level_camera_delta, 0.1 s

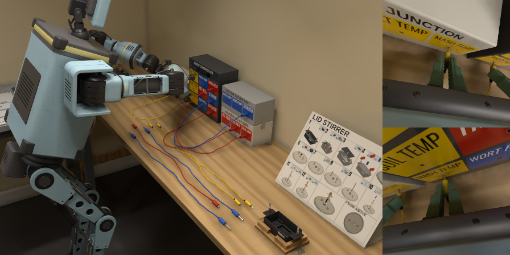R -9 917 2051, 40 77 49, 50 27 -82, 9. L -73 917 2155, 62 77 13, 50 -27 -82, 9. Base. Camera 970, 0 47 88, 100 0 0

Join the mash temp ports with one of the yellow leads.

R514500507500500499491 L512500508500500499491 B500500500
